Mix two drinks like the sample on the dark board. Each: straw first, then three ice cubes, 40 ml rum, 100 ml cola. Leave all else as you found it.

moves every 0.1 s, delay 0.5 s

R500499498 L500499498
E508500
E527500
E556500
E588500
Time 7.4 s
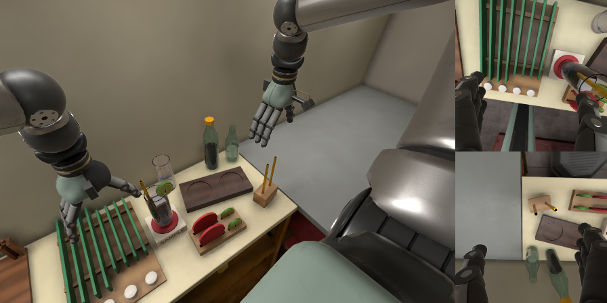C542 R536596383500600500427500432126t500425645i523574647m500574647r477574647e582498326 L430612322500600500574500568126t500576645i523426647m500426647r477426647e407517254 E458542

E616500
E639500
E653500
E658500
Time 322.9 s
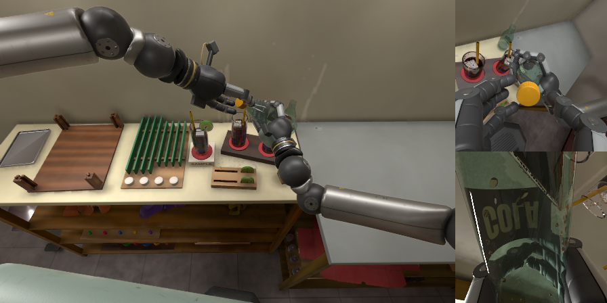C552 R529610381475492597436576490000t500493641i523500642m500505645r477499641e613598281 L509592361572565524564450442055t500533645i523469646m500460647r477472646e389538308 E508552

R529480515492492510500 Lm500503500
R540480514490489513500 Lm500504500
R544481514488486516500i500492496 L501499497m500504500
R540486513487485517500
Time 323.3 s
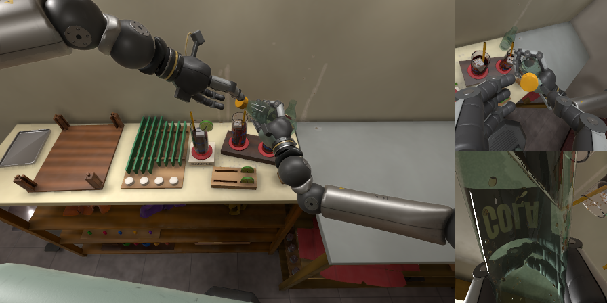C552 R530609382474493596436576488000t500493641i523500642m500505645r477499641e616597281 L501584358572565524564450442052t500533645i523469647m500463647r477470646e383537303 E508552

R529490516487486516500e513477494
R515494520487487515500e501486507
R498497527487486516500e489495520
R486501531487486516500e478503530
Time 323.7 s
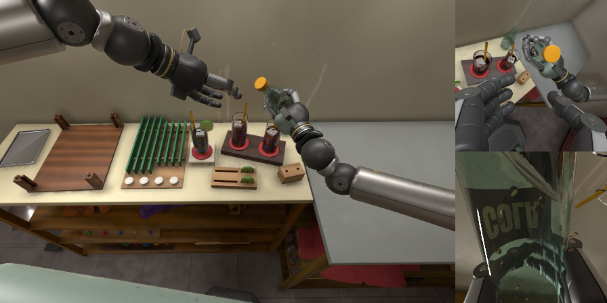C552 R542602388462499593427562471000t500493641i523501643m500505645r477498641e629583274 L501584358572565524564450442048t500533645i523469647m500466647r477469646e383537302 E508552

R478504535488487515500i500494498e467508538
R475506537488487515500e458511541
R481508530490489512500e459510536
R491508522493492509500e465508527
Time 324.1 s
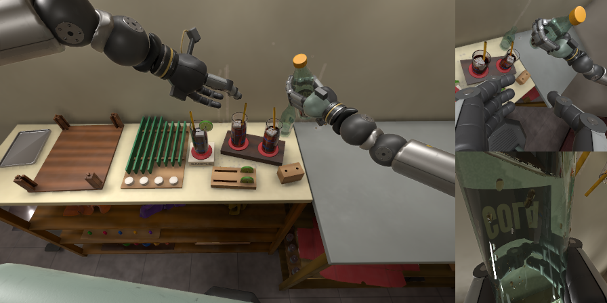C552 R551599396443504582424535446000t500493641i523499641m500505645r477498641e631577276 L500584358572565524564450442046t500533645i523469647m500469647r477469646e383537303 E508552

R499504511e479505516
R501500502499499501500e490502508 L501498498
R501498498e496499503
Re497499503
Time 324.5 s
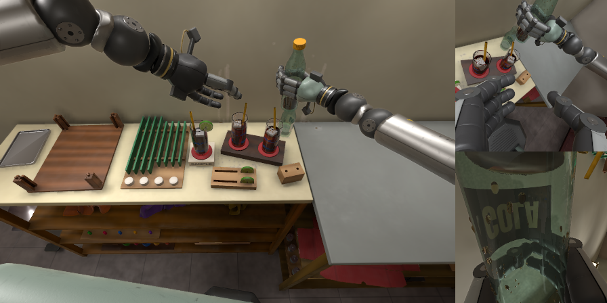C552 R542602411427502568432506427000t500493641i523500642m500505645r477498641e615581290 L500584358572565524564450442046t500533645i523469647m500469647r477469646e383537302 E508552

hold
hold
hold
hold
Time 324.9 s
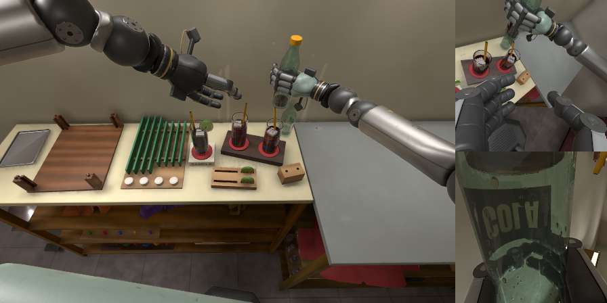C552 R541604416423500564436499423000t500493641i523500642m500505645r477498641e611582294 L500584358572565524564450442046t500533645i523469647m500469647r477469646e383537302 E508552

hold
hold
hold
hold
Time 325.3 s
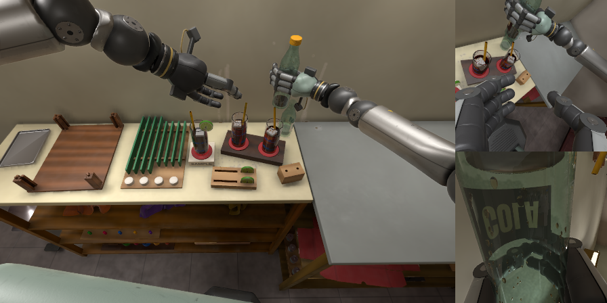C552 R541604416423501564436499423000t500493641i523500642m500505645r477498641e611582294 L500584358572565524564450442046t500533645i523469647m500469647r477469646e383537302 E508552

hold
hold
hold
hold
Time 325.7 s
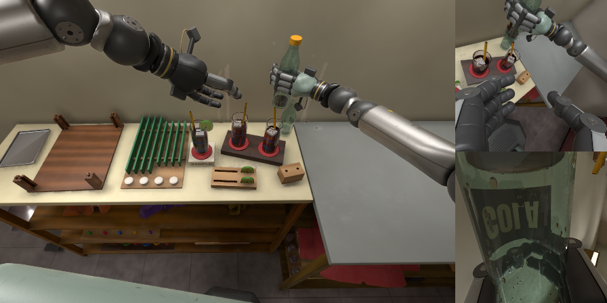C552 R541604416423501564436499423000t500493641i523500642m500505645r477498641e611582294 L500584358572565524564450442046t500533645i523469647m500469647r477469646e383537302 E508552

hold
R500498498
hold
hold
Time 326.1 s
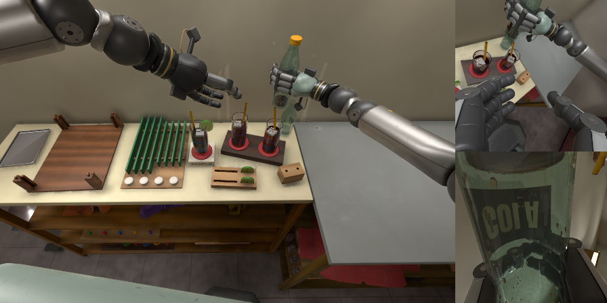C552 R541604416423501564436499423000t500493641i523500642m500505645r477498641e611582294 L500584358572565524564450442046t500533645i523469647m500469647r477469646e383537302 E508552

hold
Rt500522487m500483491r500494498
hold
hold
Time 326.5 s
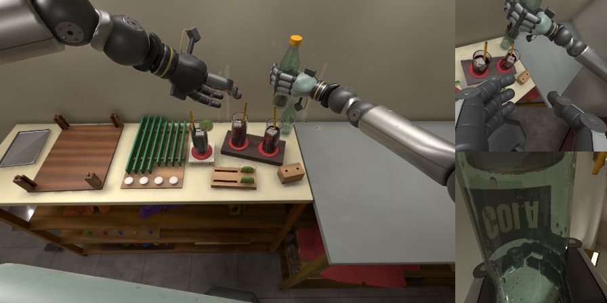C552 R541604416423501564436499423000t500493641i523500642m500505645r477498641e611582294 L500584358572565524564450442046t500533645i523469647m500469647r477469646e383537302 E508552

hold
Lt500501500i500498500m500499500r500497501
Lt500510503i500484502m500491503r500482503
Lt500525504i500457499m500476503r500464501
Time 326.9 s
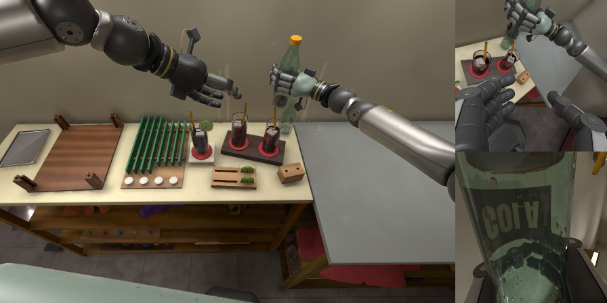C552 R541604416423501564436499423000t500493641i523500642m500505645r477499641e611582294 L500584358572565524564450442046t500533645i523469647m500469647r477469646e383537302 E508552

Lt500536502i500442490m500464501r500439487
Lt500534498i500446482m500466497r500444481
Li500470486r500467485
Lt500514496i500487491r500484489
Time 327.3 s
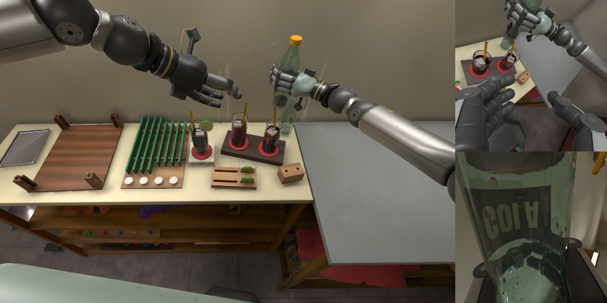C552 R541604416423501564436499423000t500493641i523500642m500505645r477499642e611582294 L500584358572565524564450442047t500533645i523468647m500468647r477468647e383537302 E508552

Rt500521487m500484491 Li500491493m500496499r500493494
Ri500494498
Rt500520487m500485491 L504497501501499501500t500499499i500495496m500503500
Rt500521487 L512493510503497501500t500494499m500508500
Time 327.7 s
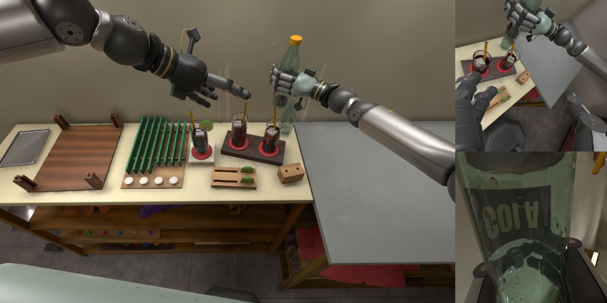C552 R541604416423501564436499423000t500493641i523500642m500505645r477499642e611582294 L500584358572565524564450442121t500569647i523406636m500430648r477404635e383537302 E508552

Ri500493498m500484492 L523488520506495502500t500491500m500510500
L535483531509493504500t500490500m500511500e539479527
L543479538512490506500t500490500m500511500
L547476540514489506500t500491500m500511500
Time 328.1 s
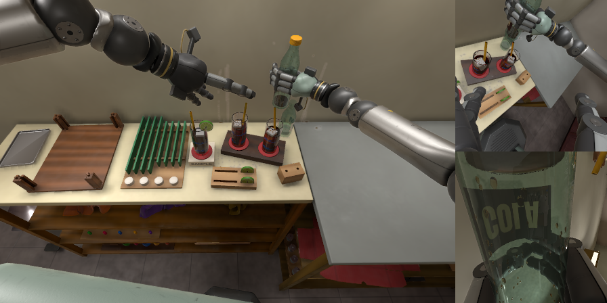C552 R541604416423501564436499423000t500493641i523500642m500505645r477499642e611582294 L501584358572565524565450442126t500576645i523398629m500426646r477398630e383536303 E508552

L548475540515488506500t500493500m500511500
L548475542517486507500t500494500m500511500
L547476542518486508500t500494499m500511500
L547478542519485508500t500493499m500512500
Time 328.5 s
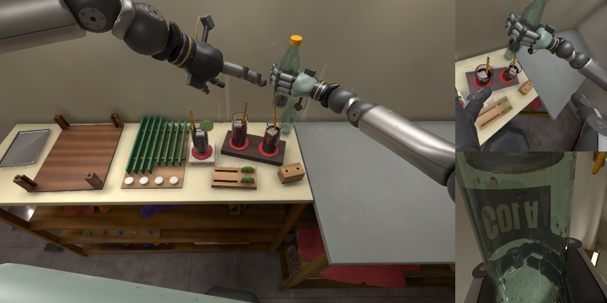C552 R541604416423501564436499423000t500493641i523500643m500505645r477499642e611582294 L512579370566565537571459443110t500566645i523397629m500438647r477398629e399528313 E508552

L543484538519484508500t500492499m500512500
Rt500522488i500492496r500493497 L534493529518485507500t500491500m500511500
L521501518515488506500t500491500m500505500
L508509508510493503500t500491500m500504500
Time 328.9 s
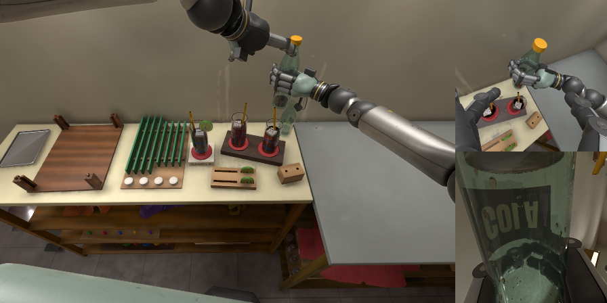C552 R541604416423501564436499423000t500493641i523500643m500505645r477499642e611582294 L534567392548559564586482452086t500557646i523397629m500453647r477398629e428519322 E508552

L499512502505497501500t500491500
Lt500491500m500502500
Lt500498500m500503500
Lt500489499i500502501m500518496r500503503
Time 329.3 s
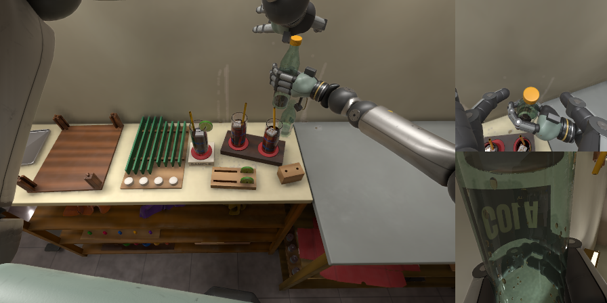C552 R541604416423500564436499423000t500493641i523500642m500505645r477499642e610582293 L547563405529547583594500467068t500549645i523397629m500464647r477398629e457517322 E508552

Lt500498500i500500499m500501500r500499500
L500500498t500495500i500499499
Ri500494499 Lr500499499
hold
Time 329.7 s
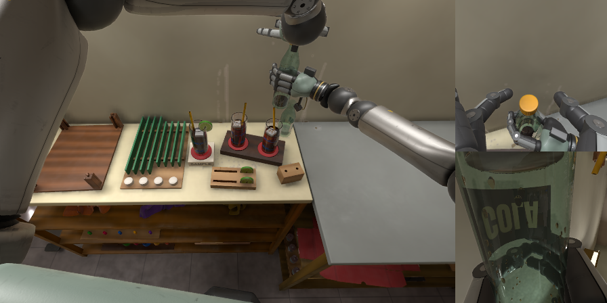C552 R540604416423501564436499423000t500493641i523499641m500505645r477499641e611582294 L549567407525542588596504471056t500540645i523397629m500466647r477398629e460519322 E508552

Lm500498500
Ri500492496
Lr500498498
hold
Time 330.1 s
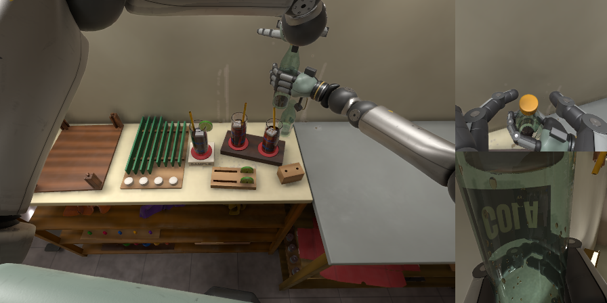C552 R541604416423500564436499423000t500493641i523499641m500505645r477499641e610582294 L549567407525542587596505471048t500536645i523397629m500470647r477398630e460519322 E508552

hold
hold
hold
hold
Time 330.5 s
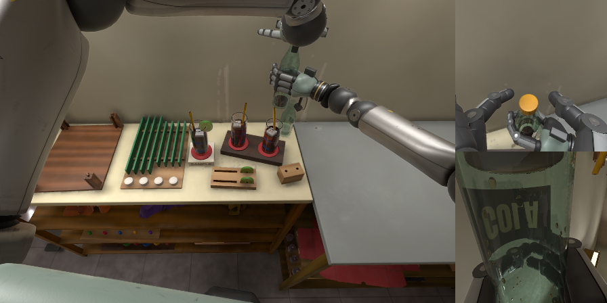C552 R541604416423501564436499423000t500493641i523500642m500505645r477499641e610582294 L549567407525542587596504471049t500535645i523397629m500467647r477399631e460519322 E508552

hold
hold
L497508501
L495518503
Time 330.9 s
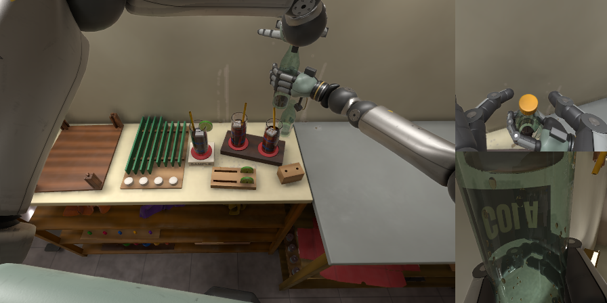C552 R541604416423500564436499423000t500493641i523499641m500505645r477499641e610582294 L549567407525542587596505471049t500535645i523397629m500467647r477399631e460519322 E508552

L496521503499500500500
L498516500
L499510498
hold
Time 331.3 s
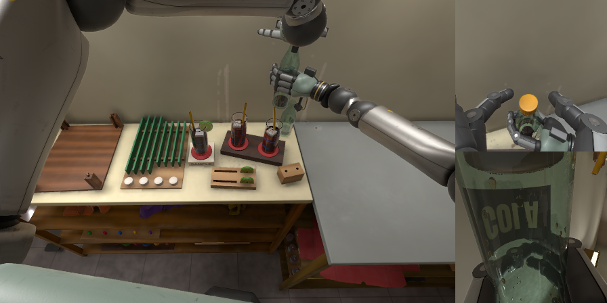C552 R541604416423500564436499423000t500493641i523499641m500505645r477499641e610582294 L549567407525542588596504471049t500535645i523397629m500467647r477399631e460520323 E508552

Ri500494498
L498498498
hold
hold
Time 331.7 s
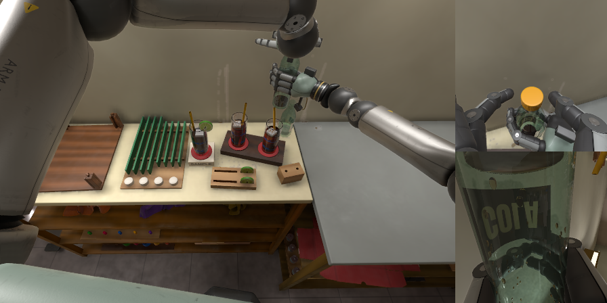C552 R541604416423501564436499423000t500493641i523499641m500505645r477499641e610582293 L548576408524543587596504471049t500535645i523397629m500467647r477399631e460523324 E508552

L497498499
L496498499
hold
hold
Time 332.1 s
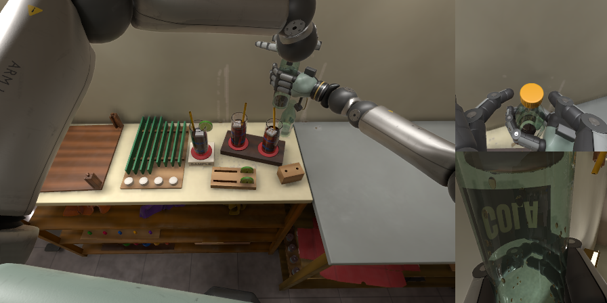C552 R541604416423500564436499423000t500493641i523499642m500505645r477499641e610582294 L548576408525543587596504471049t500535645i523397629m500467647r477399631e460523324 E508552

hold
Lt500499500m500501500r500498498
Lt500496500m500504500
Lt500492500m500508500
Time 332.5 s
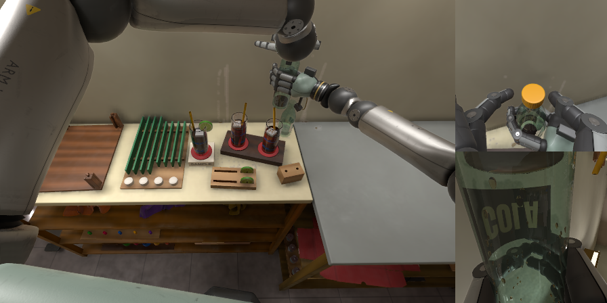C552 R541604416423500564436499423000t500493641i523499642m500505645r477499641e610582294 L548576408525543587596504471049t500535645i523397629m500467647r477399631e460523324 E508552

Lt500489500m500511500
Lt500488500m500512500
Lt500490500
Lt500493497i500503503m500510496r500499499
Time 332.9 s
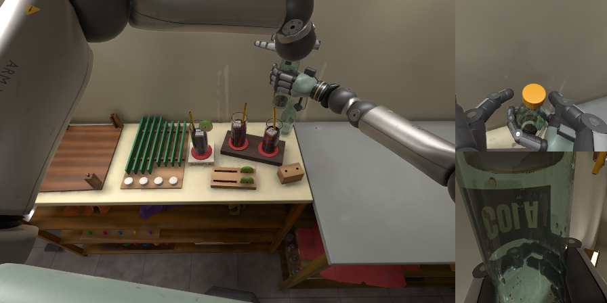C552 R541604416423500564436499423000t500493641i523499642m500505645r477499641e610582294 L548576408525543587596504471049t500534645i523397629m500467647r477399631e460523324 E508552

Lt500484493i500506505m500524488r500502501
Lt500475488i500506505m500538478r500505504
Lt500474488i500506505r500506505
Lt500471487i500506505m500539478r500505504
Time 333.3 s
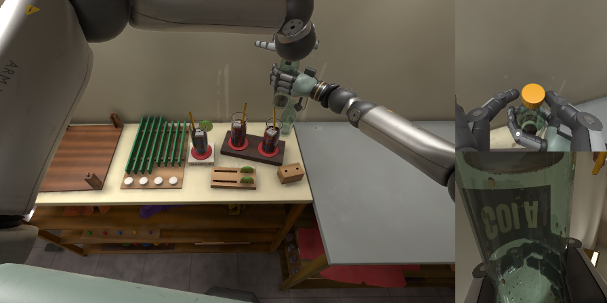C552 R541604416423501564436499423000t500493641i523499642m500505645r477499641e610582294 L548576408525543587596504471029t500525645i523397629m500478647r477400631e460523324 E508552

Li500506505r500504503
Li500507505
hold
hold
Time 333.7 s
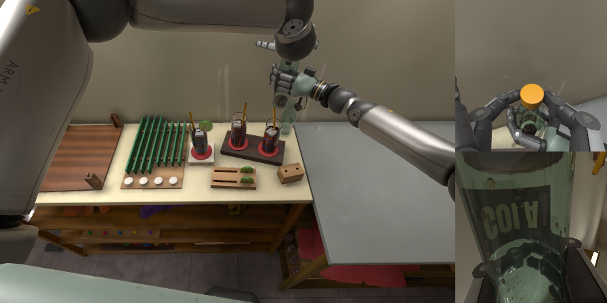C552 R541604416423501564436499423000t500493641i523499642m500505645r477499641e610582294 L548576408525543587596504471025t500523644i523402633m500481645r477405636e460523324 E508552

Li500503502r500501501
Li500504502
hold
R499499498500500501500t500515492i500496498m500490495r500496498
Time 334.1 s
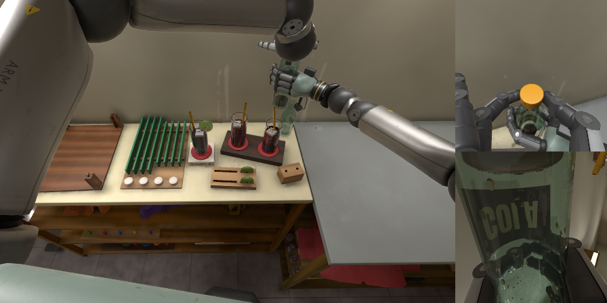C552 R541604416423501564436500423000t500493641i523499642m500505645r477499641e610582294 L548576408525543587596504471025t500523644i523409639m500481645r477410639e460523324 E508552

Rt500504499i500499500m500497499r500499500 Li500504502
Rt500499500i500501500m500501500r500501500
R499498499 Li500505502
Ri500501500m500501500
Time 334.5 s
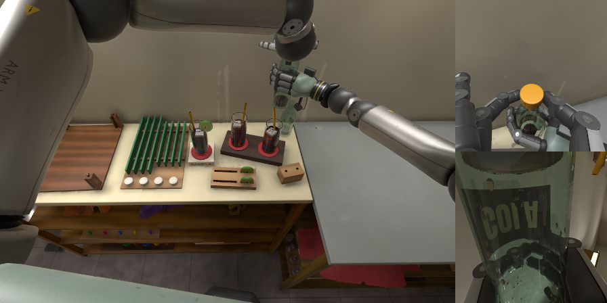C552 R541604416423501564436500423000t500493641i523499642m500505645r477499641e610582294 L548576408525543587596504471025t500523644i523414642m500481645r477411640e460523324 E508552

Rt500500499m500501500r500500499
Rt500498500i500504500m500503500r500503500 Li500503501
Rt500490501i500514502m500511500r500514502
Rt500482502i500521503m500515501r500522504
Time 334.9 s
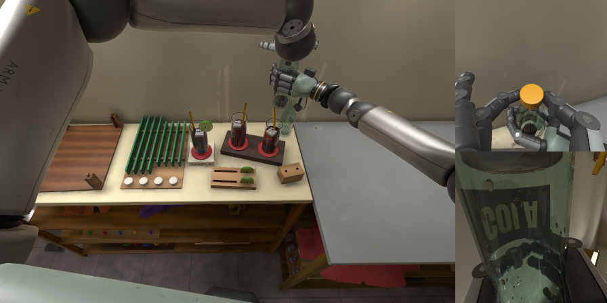C552 R541604416423500564436499423000t500491642i523501642m500506645r477501642e610582294 L548576408525543587596504471025t500523644i523417643m500480645r477411640e460523324 E508552

Rt500477502i500523503m500517501r500526504
Rt500481502i500519502m500516501
Rt500485502i500515502m500514501r500514502
Rt500488501i500513501m500513500r500511501
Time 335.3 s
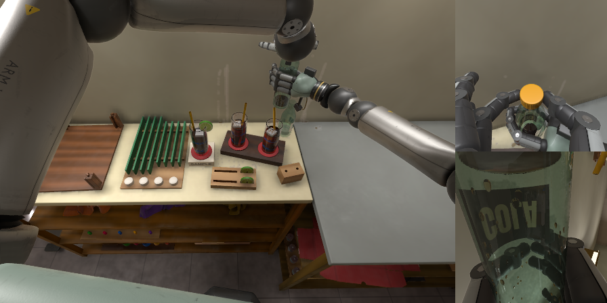C552 R541604416423500564436499423001t500489642i523503642m500508645r477503642e610582294 L548576408525543587596504471025t500523644i523421644m500480645r477411640e460523324 E508552

Rt500488500i500512500m500513500r500512500
Rt500488500i500512500m500513500r500512500
Rt500488500i500511500m500512500r500512500
Rt500492500
